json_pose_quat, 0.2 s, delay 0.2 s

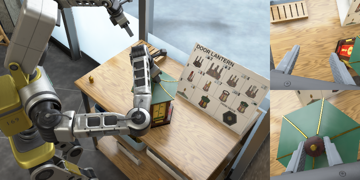R 549 -116 257, 42 4 -91, 9 -100 0, 35. L 558 150 353, 42 -6 -91, -14 -99 0, 61. Base. Camera 40 -832 1133, 33 59 -74, 87 -50 -1
{"right": {"position": [0.549, -0.116, 0.257], "rotation": [0.011, -0.975, -0.043, -0.217], "gripper": 0.035}, "left": {"position": [0.558, 0.150, 0.353], "rotation": [0.015, 0.974, -0.071, 0.216], "gripper": 0.061}, "base": [0.000, 0.000, 0.000]}

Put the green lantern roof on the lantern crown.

{"right": {"position": [0.548, -0.115, 0.250], "gripper": 0.000}, "left": {"position": [0.557, 0.150, 0.353]}}
